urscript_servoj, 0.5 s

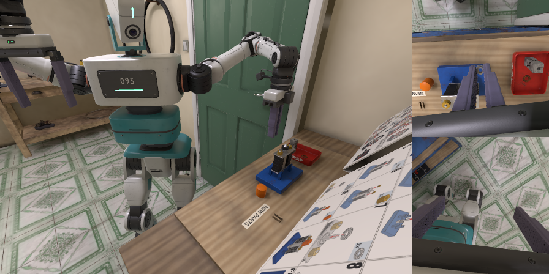R joints 132 44 -87 114 -48 105 -103, 304 -165 1158, 0 0 -100, 0 -100 0, 128. L joints 63 138 -64 128 110 -83 43, 156 515 988, 0 0 -100, -75 66 0, 13. Torso joints 342. Camera 784 307 1309, -88 -6 -48, -5 100 -2
servoj([2.3030, 0.7663, -1.5201, 1.9945, -0.8362, 1.8301, -1.7957]) # right
rq_move(0) # right
servoj([1.0969, 2.4066, -1.1091, 2.2354, 1.9196, -1.4535, 0.7455]) # left
rq_move(229) # left
set_torso([0.342])

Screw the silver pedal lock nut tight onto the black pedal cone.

servoj([2.3029, 0.7650, -1.5201, 1.9929, -0.8361, 1.8300, -1.7959]) # right
servoj([0.8969, 2.3382, -0.8202, 2.0660, 2.0712, -1.5444, 1.7140]) # left
rq_move(254) # left
